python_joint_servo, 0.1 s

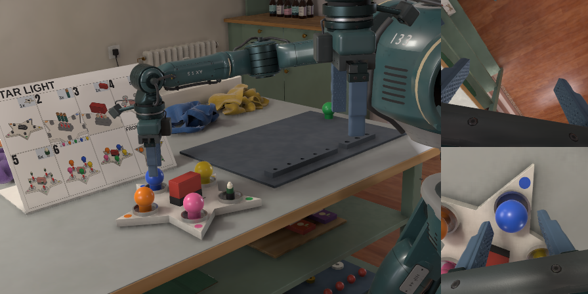R joints 80 23 -80 54 -101 90 32, 608 -193 78, 0 0 -100, -3 -100 0, 58. L joints 10 114 23 127 -50 100 -137, 269 319 329, 0 0 -100, 0 100 0, 110. Torso joints 413. Base. Camera 438 1125 562, 1 -95 -32, -100 1 -5
right.servo_j([1.399, 0.394, -1.394, 0.942, -1.760, 1.565, 0.563])
right.gripper.move(0.058)
left.servo_j([0.180, 1.995, 0.399, 2.216, -0.875, 1.738, -2.387])
left.gripper.move(0.110)
torso.move(0.413)
base.move(0.000, 0.000, 0.000)

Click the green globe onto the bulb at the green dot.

right.servo_j([1.412, 0.531, -1.378, 1.132, -1.737, 1.614, 0.614])
left.servo_j([0.180, 1.996, 0.400, 2.216, -0.874, 1.738, -2.387])
